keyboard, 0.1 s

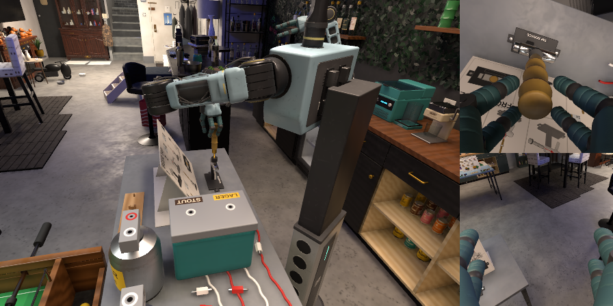R 251 97 1403, -90 35 25, 29 7 95, 112, tips 19 -66 131, 19 66 131, -19 66 131, -19 -66 131. L -60 467 1017, 0 100 0, 51 0 -86, 33, tips 19 24 131, 19 -25 131, -19 -24 131, -19 24 131. Base. Camera 735, 2 49 87, 100 -4 0

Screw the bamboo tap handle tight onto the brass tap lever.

L> d3 r1 s1 q12 x1
